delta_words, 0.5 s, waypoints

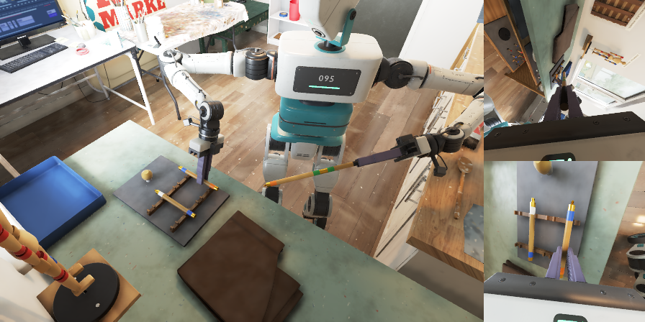R -150 736 605, -19 93 -31, 53 37 76, 13. L 357 592 551, -97 24 -11, -13 -82 -56, 14. Base. Camera 1612, -1 73 69, 100 1 0

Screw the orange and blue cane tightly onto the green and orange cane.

R right 10 up 50 near 10 tipnear 2 ccw 5 tipright 2 close 5 L left 8 up 22 away 8 tipaway 55 ccw 11 tipleft 9 close 14 B500500500
